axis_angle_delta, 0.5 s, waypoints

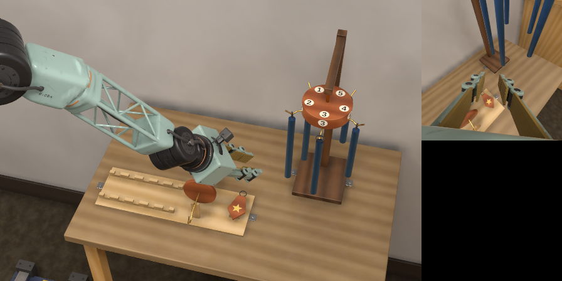R 705 -791 996, 58 -38 -72, -73 -64 -24, 38. Camera -459 -1065 2414, 64 21 -74, 27 -96 -3

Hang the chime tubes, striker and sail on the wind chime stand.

position: 3.2 16.6 -7.7; rotation: 0.10 0.44 -0.89 33.9; gripper: 3.8
